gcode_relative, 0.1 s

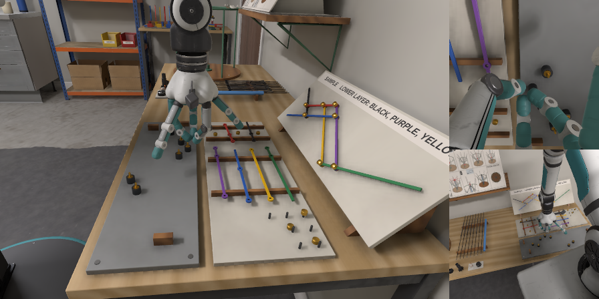R 530 -71 51, 0 0 -100, -41 91 0, 7, tips 0 -11 145, 110 -36 132, 7 9 145, -8 9 145, -109 -35 132. Camera 425 -589 320, 29 82 -49, 95 -31 4

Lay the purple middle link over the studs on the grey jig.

G91 G1 X2.3 Y-6.4 Z-0.3 A0.0 B0.1 C-8.0 S10.8
M100 (thumb) 0.0 -2.3 1.6
M100 (index) 6.9 -2.1 -5.4
M100 (middle) 1.2 1.8 1.9
M100 (ring) -1.3 0.9 1.9
M100 (little) -5.8 -1.1 -4.3
